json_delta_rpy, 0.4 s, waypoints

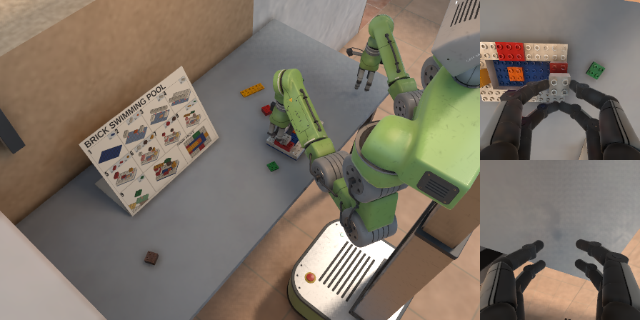R 371 -423 70, 0 0 -100, 38 -92 0, 50, tips 19 -33 147, 18 33 147, -18 33 147, -18 -33 146. L 456 -7 77, 0 1 -100, -7 100 1, 26, tips 19 20 147, 18 -22 147, -18 -7 142, -18 5 141. Base. Camera -11 787 1249, 36 -44 -82, -77 -64 0

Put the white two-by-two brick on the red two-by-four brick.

{"right": {"position": {"x": 0.0, "y": 0.1, "z": 0.0}, "thumb": {"thumb_x": 0.0, "thumb_y": -0.7, "thumb_z": 0.5}, "index": {"index_x": 0.0, "index_y": -0.6, "index_z": -0.3}, "middle": {"middle_x": 0.0, "middle_y": -0.4, "middle_z": -0.3}, "ring": {"ring_x": 0.0, "ring_y": -0.3, "ring_z": 0.1}}, "left": {"position": {"x": -0.8, "y": -3.4, "z": -1.1}, "rotation": {"roll": -0.4, "pitch": -0.2, "yaw": 0.4}, "grip": 0.09, "thumb": {"thumb_x": -0.1, "thumb_y": -16.8, "thumb_z": -6.2}, "index": {"index_x": 0.0, "index_y": 23.8, "index_z": -8.9}, "middle": {"middle_x": 0.0, "middle_y": 6.8, "middle_z": -2.9}, "ring": {"ring_x": 0.0, "ring_y": -6.5, "ring_z": -2.9}}, "base": {"forward": -0.1, "left": 0.0, "turn_left": 0.0}}
